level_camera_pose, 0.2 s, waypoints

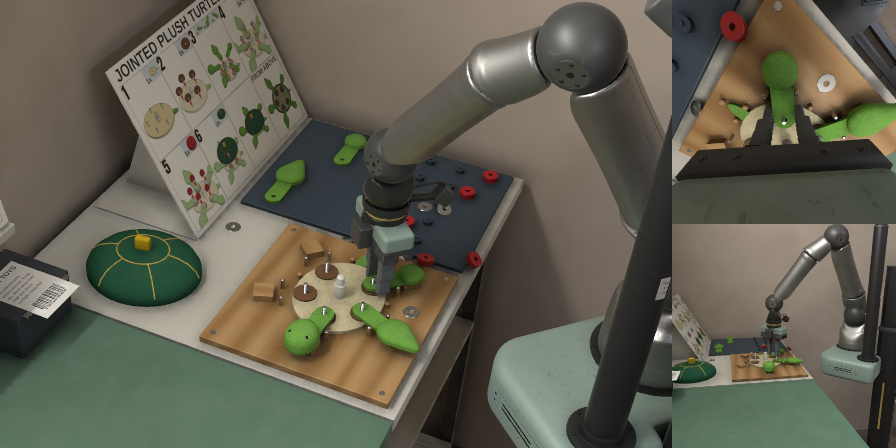R 132 1077 1280, 0 100 1, 36 1 -93, 27. Base. Camera 1104, 4 61 79, 100 -6 0
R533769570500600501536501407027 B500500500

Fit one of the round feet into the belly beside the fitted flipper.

R533770570500600501535501406032
